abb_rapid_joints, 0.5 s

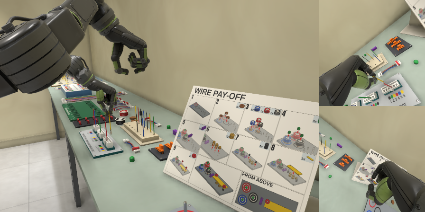R joints 113 47 -80 103 -100 92 -125, 502 -194 327, 0 0 -100, 100 0 0, 7, tips 17 31 107, 18 62 108, 7 44 74, -10 40 66, -21 39 60. L joints 110 40 -109 114 61 -67 82, 513 123 151, 6 -3 -100, -100 2 -6, 0, tips 15 -37 125, 17 -51 126, 7 -44 71, -10 -41 63, -21 -40 57. Torso joints 356. Base. Camera 240 -896 424, 42 87 -24, 89 -45 -5
T_ROB_R: MoveAbsJ [112.8,46.9,-79.8,103.0,-99.8,91.8,-124.8], vmax, fine, tool0;
T_ROB_R: g_MoveTo 7.1;
T_ROB_R: Set_thumb [17.1,30.9,106.5];
T_ROB_R: Set_index [17.8,62.4,107.6];
T_ROB_R: Set_middle [6.6,43.5,73.8];
T_ROB_R: Set_ring [-10.2,40.1,65.9];
T_ROB_R: Set_little [-21.2,39.1,59.5];
T_ROB_L: MoveAbsJ [109.6,40.3,-108.7,114.3,60.9,-67.2,82.2], vmax, fine, tool0;
T_ROB_L: g_MoveTo 0.0;
T_ROB_L: Set_thumb [15.1,-36.7,124.9];
T_ROB_L: Set_index [16.6,-51.4,125.6];
T_ROB_L: Set_middle [6.6,-43.9,70.7];
T_ROB_L: Set_ring [-9.6,-41.0,62.6];
T_ROB_L: Set_little [-21.2,-39.7,56.9];
Set_torso [356.0];
Set_base [0.0,0.0,0.0];

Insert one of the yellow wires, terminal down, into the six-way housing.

T_ROB_R: g_MoveTo 7.4;
T_ROB_R: Set_thumb [17.0,30.8,106.6];
T_ROB_R: Set_index [17.4,62.4,107.5];
T_ROB_R: Set_middle [6.6,43.9,73.2];
T_ROB_R: Set_ring [-10.3,40.0,65.9];
T_ROB_R: Set_little [-21.5,39.1,59.1];
T_ROB_L: MoveAbsJ [109.1,41.4,-108.6,118.7,59.4,-69.0,85.2], vmax, fine, tool0;
T_ROB_L: Set_thumb [15.7,-41.5,123.5];
T_ROB_L: Set_index [17.4,-49.3,125.1];
T_ROB_L: Set_ring [-9.7,-41.0,62.5];
T_ROB_L: Set_little [-21.1,-39.6,57.0];
Set_base [0.0,0.1,0.0];
